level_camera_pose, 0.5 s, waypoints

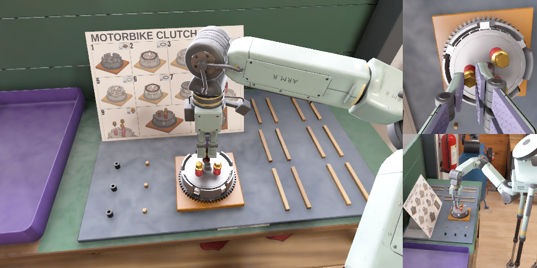R 12 473 411, 0 100 0, 1 0 -100, 13. Camera 590, 0 72 69, 100 0 0
R503618353500600500501500400013

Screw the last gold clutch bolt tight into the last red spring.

R503618353500600500501500400028
